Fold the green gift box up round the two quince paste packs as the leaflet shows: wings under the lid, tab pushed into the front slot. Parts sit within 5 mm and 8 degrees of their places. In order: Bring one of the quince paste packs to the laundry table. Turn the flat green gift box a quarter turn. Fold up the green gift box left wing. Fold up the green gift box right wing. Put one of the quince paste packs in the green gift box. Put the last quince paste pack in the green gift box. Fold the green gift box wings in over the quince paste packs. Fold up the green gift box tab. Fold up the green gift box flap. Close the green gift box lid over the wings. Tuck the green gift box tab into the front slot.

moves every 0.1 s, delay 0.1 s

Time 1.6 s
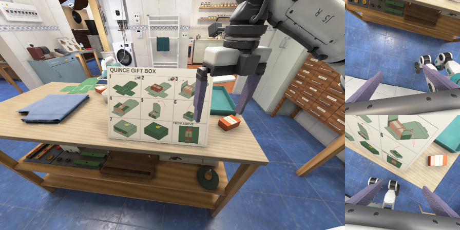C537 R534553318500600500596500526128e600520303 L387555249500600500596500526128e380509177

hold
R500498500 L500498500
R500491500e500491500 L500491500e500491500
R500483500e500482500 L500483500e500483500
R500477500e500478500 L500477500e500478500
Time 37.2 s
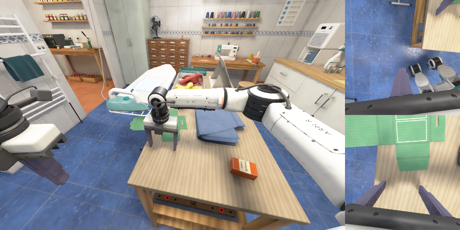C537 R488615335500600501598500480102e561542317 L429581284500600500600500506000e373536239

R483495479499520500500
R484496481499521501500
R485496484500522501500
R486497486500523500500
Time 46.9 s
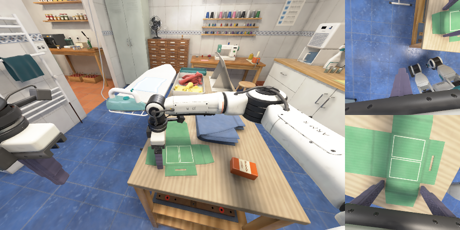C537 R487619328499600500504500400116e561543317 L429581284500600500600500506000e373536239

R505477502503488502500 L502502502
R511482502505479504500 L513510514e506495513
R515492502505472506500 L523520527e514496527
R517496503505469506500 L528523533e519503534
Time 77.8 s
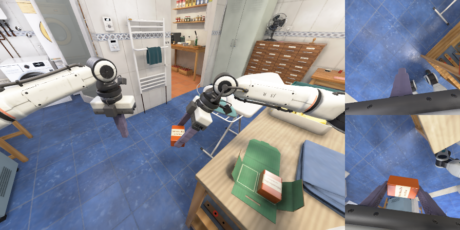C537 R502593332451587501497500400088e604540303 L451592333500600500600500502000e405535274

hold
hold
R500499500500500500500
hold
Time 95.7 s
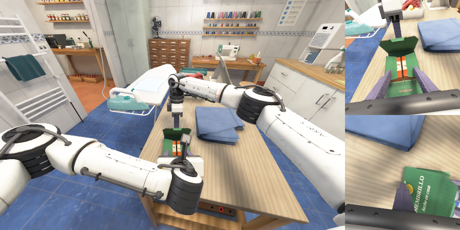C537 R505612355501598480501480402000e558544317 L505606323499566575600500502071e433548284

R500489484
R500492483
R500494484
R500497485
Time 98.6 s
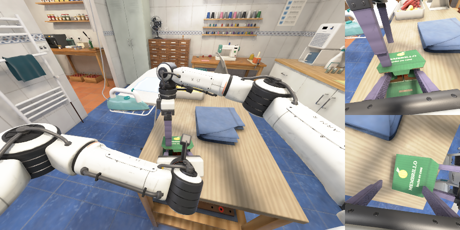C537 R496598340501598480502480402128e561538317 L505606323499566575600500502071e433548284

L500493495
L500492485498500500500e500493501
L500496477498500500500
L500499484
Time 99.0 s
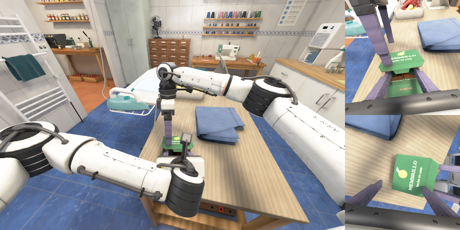C537 R496598340501598480502480402128e561538317 L505604320499567574600500501071e433547284

L500500494499500500500
R500501500
hold
hold
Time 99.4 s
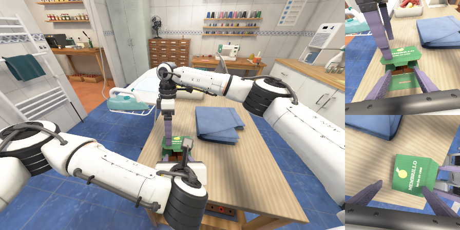C537 R496598340501598480502480402128e561538317 L505604316499568573600500501071e434547284

hold
L497500483492500500539
R500501500499500500500 L494500467485502500500
R500502499497501500500 L493503471486512504500
R499505497494501500500 L493508482488523508500e473490495
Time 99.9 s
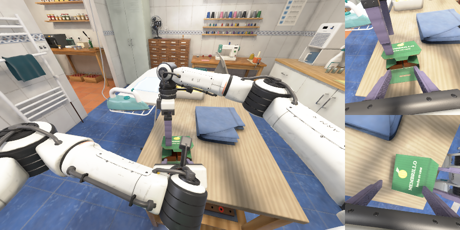C537 R496598340501598479501479402128e561538317 L504603308500576565600500500071e431547284

R499506497492500500500 L492509487489527510500e471486494
R499505497492500500500 L492509488490528510500
R500505497493500500500 L492509487490528510500
R500506497493500500500 L491509487489528510500
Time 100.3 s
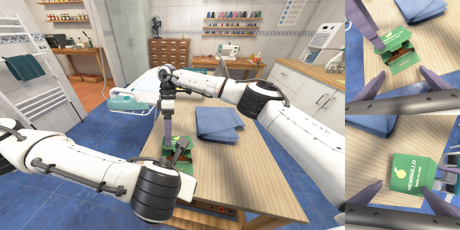C537 R496600338501595468501468405128e557540317 L501607302511586549592511461110e420543281

R500506497492500500500 L491508488489528509500
R500505497493500500500 L491508488490528509500
R500503498496500500500 L490508487490528510500
R500501499 L489508487490528510500
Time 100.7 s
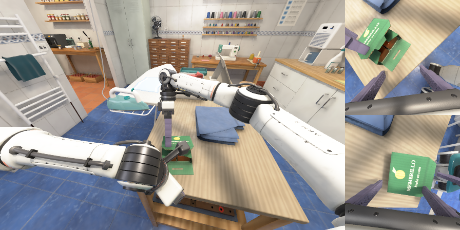C537 R496603337501590456501456410128e552543316 L496611295514595526560513421110e411540278

L489507487490528510500
L489507487490527510500
L488507487490528510500
L489508489491526509500
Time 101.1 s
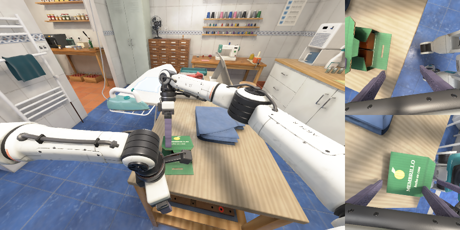C537 R496603337501590456501456410128e552543316 L492614290508599509526506404110e412539278

L493511495494516506500
L497514500
L499509502
L500503501
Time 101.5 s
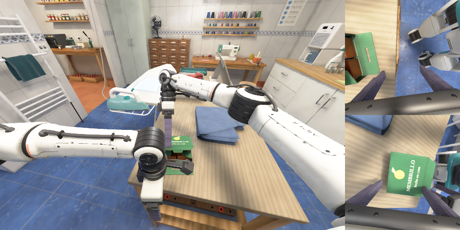C537 R496603337501590456501456410128e552543316 L489619287500600498501498400110e415541279

hold
hold
R501502495500500503492 L501501503
R502503490500500506500 L501500506
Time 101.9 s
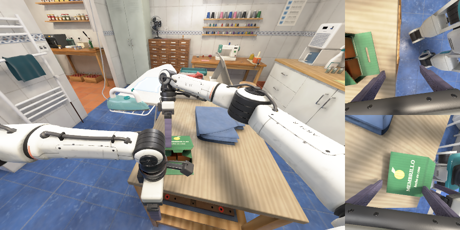C537 R496603337501590456501456410128e552543317 L489619288500600499501499400110e415541280

R504502486500500508500 L501500508
R503500485500500508500 L501500506e502498501
R501499490499500505500 L501497505e501496500
R500500496 L501495505e500495500
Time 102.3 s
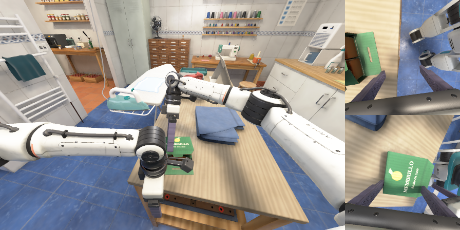C537 R497604332491590457505458410120e564546317 L489619289500600498501498400110e415541280

Re500498500 L500492504
L500489505501500499500
L500489507502500495500
L501489508502499490500
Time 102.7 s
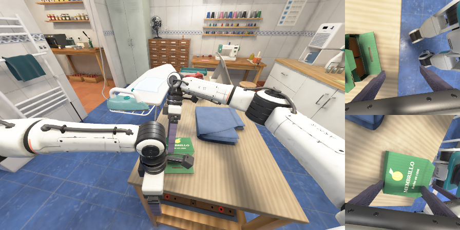C537 R497603331490590457506457410121e565546317 L489616290501600497501497400110e413539279

L501490509502499485500
L501492511503499482500
R499501498 L500495513504499482500
R499502498 L501498515504499482500
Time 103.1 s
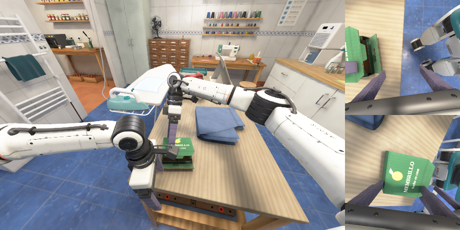C537 R497603331490590457505457410121e566546317 L489612292521598499501498400109e403542273

R499505497502500500500 L501503516503498482500
R499508497505500500500 L501508514502498482500
R499509496508500500500 L501511512502498482500
R499510496511501500500 L501513510502498483500
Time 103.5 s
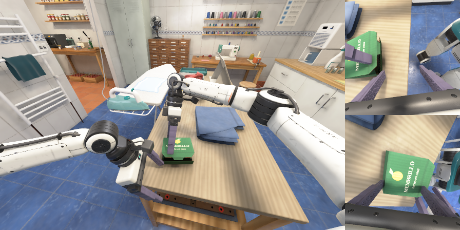C537 R497605331490592462505462408120e568546316 L490613298547588503502503400110e390551263

R499510496514502500500 L501509507501498490500
R499511496516502500500
R499512497518502500500 L500502502500499500500
R499511497517502500500
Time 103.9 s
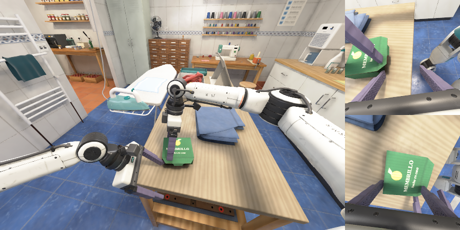C537 R497609330489598485503485401121e575544316 L490616301560579506504504400110e386559256

R499511498512501500500
R499513500507501500500
R499507499503500500500
R499503498500500500500 L499501502
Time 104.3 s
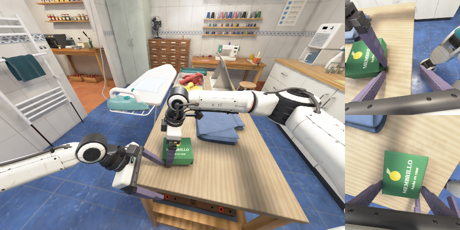C537 R497611329488599504500504400121e579544315 L490616300561579506504505400109e386559256

R500501498497499500500
R500500498495499500500
R500500498495499500500
hold
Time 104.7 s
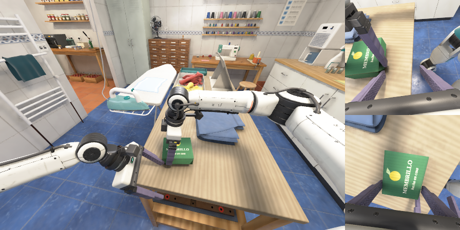C537 R496611329488599502500502400122e579544315 L490616300561579506504505400110e386559256

hold
R499502498499499500495
hold
hold
hold
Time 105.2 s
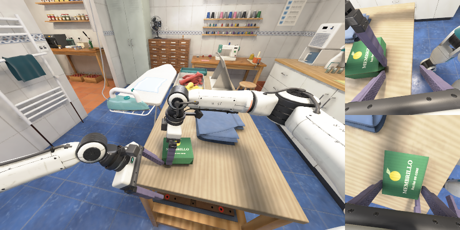C537 R496611329488599501501501400121e578544315 L490616300561579506504505400110e386559256

R500502498
hold
hold
R499502498500499499500
R499503498501500499500
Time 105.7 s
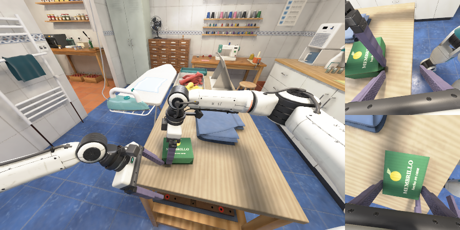C537 R497611330488599501501501400118e579544315 L490616300561579506504505400110e386559256

R499503499501500500500
R499503499501499500500
hold
hold
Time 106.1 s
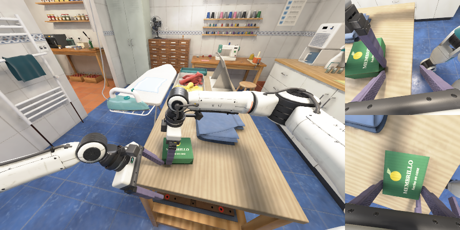C537 R496612330488599505500505400118e579544315 L490616300561579506504505400110e386559256

R499502499499500500497
hold
R499502500
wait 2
R499502499500499500497
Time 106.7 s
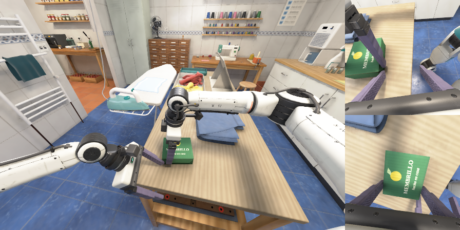C537 R496612330488599505500505400116e579544315 L490616301561579506504505400110e386559256

hold
R500502499499500500497
hold
R499502498499500500497
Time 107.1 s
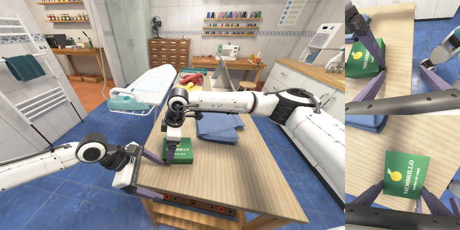C537 R496612330488599506500506400114e579544315 L490616300561579506504505400110e386559256

hold
R499502498499499500507
hold
R500502497
R500501497
R499501496
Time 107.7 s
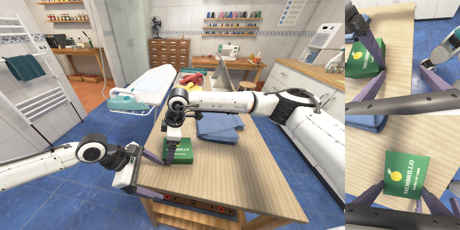C537 R496612330488599505500506400117e579544315 L490616300561579506504505400110e386559256

hold
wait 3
R500500499499500500507 L500499497
R500498499 L499496494499500502500
R500486499 L493489497499500505500
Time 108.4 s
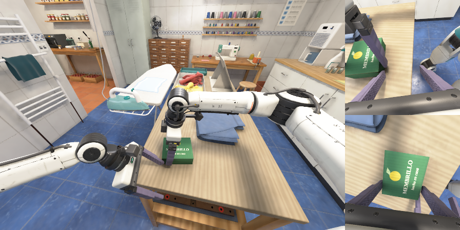C537 R496612330488599505500505400121e579544315 L490616300560579506504505400110e386559256

R502472500500498500500 L487482504499500509500e502477509
R511470501501492500500 L483479507499501511500
R523477502502486500500 L483479508498501512500
R534483502502479500500 L483479508498500512500
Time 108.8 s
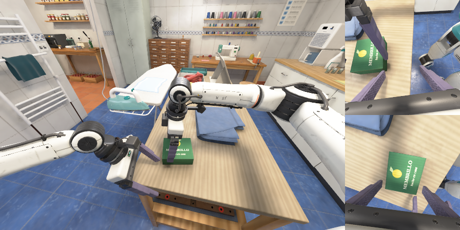C537 R499602329488599505506505400128e581540314 L485609301551586505503504400110e386551259

R542487501502473500500 L483478508499500512500
R545489501503471500500 L483479508499501511500
R546490502503470500500 L483479509498501511500
R546490502503470500500 L483479508498501512500
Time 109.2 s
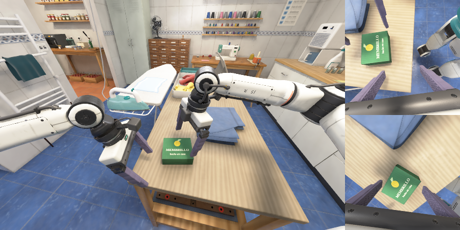C537 R516596330485599504542510410128e597538307 L477600305535594503502502400110e390541263

R546490501503471500500 L484480507499501511500
R545489501502471500500e531497474 L490488504500500507500
R542490501502472500500 L497496502
R526494501502483500500
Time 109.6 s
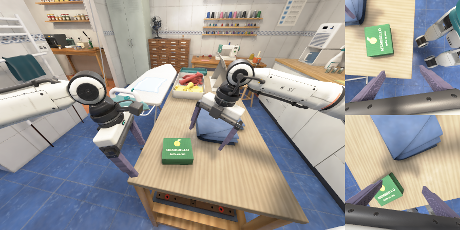C537 R538591331483598501581515443128e616538293 L471592308521598501501500400110e394533266

hold
hold
R499501500500500499500
hold
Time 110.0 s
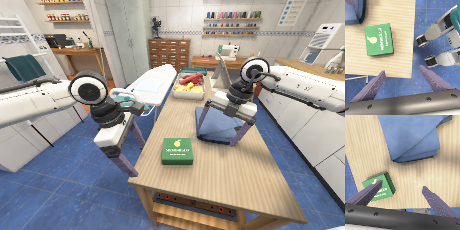C537 R543590331482598500586515451128e617539292 L471592308521598501501500400110e394533266

R500500500
hold
hold
hold
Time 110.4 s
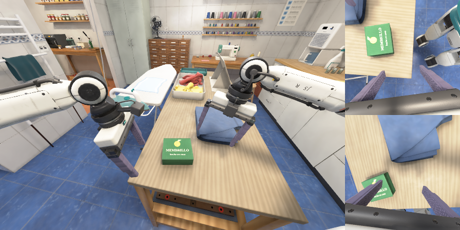C537 R543590331483599500586515451128e617539292 L471592308521598501501501400110e394533266

hold
hold
hold
hold
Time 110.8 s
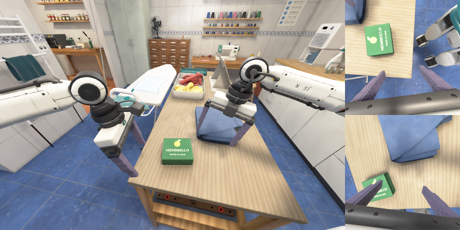C537 R543590331483599500586515451128e617539292 L471592308521598501501501400110e394533266

done
